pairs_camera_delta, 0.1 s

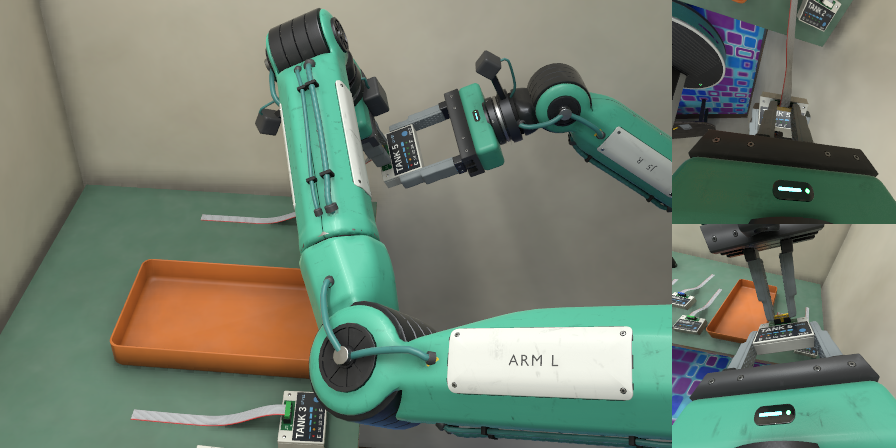R 92 -93 1034, -91 32 28, -13 -83 54, 74. L 56 -99 1017, 42 45 78, -12 -83 55, 21. Camera 788, 1 -78 -63

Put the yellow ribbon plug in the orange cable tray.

R: position x=+2 y=+2 z=+5 rotation rx=+0.0 ry=+1.0 rz=-0.5 grip=-10 | L: position x=-4 y=-3 z=-6 rotation rx=+0.0 ry=-0.1 rz=+0.1 grip=-21
